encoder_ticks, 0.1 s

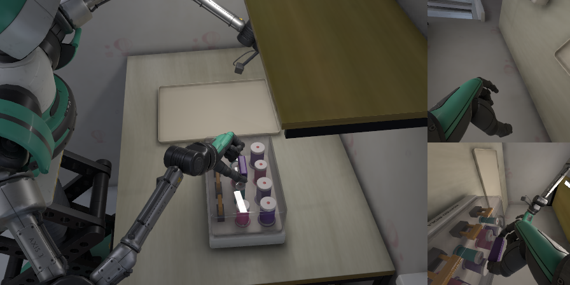R joints 47 53 -48 124 52 -48 -45, 518 -86 148, 71 -1 -71, 2 100 0, 37, tips 15 10 124, 15 79 125, 6 45 63, -10 43 56, -22 42 51. L joints 119 29 -146 69 54 3 9, 757 228 154, 72 28 -64, -36 93 0, 53, tips 15 0 124, 15 -93 125, 6 -43 74, -10 -41 66, -21 -39 60. Torso joints 222. Base. Camera 416 -782 946, 4 70 -71, 100 -8 -3
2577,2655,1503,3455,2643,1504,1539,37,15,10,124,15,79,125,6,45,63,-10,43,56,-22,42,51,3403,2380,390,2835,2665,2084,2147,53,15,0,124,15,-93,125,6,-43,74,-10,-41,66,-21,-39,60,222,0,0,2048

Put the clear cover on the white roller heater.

2575,2654,1503,3454,2640,1507,1539,23,15,16,124,15,73,125,6,45,63,-11,43,56,-21,41,51,3403,2380,390,2835,2665,2083,2147,53,15,0,124,15,-93,125,6,-43,74,-10,-41,65,-21,-40,60,222,0,0,2048
